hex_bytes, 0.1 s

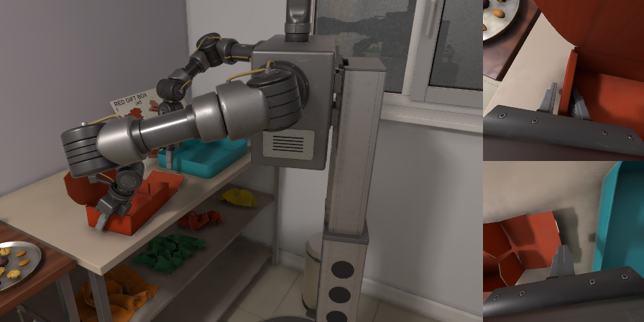R -280 590 1308, -9 99 -11, 32 14 94, 0. L -421 622 960, -52 85 11, 31 8 95, 26. Base. Camera 649, 0 40 92, 100 1 0

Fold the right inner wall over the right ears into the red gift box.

7FB81D827800800800FFF800800800800800800C36800800800
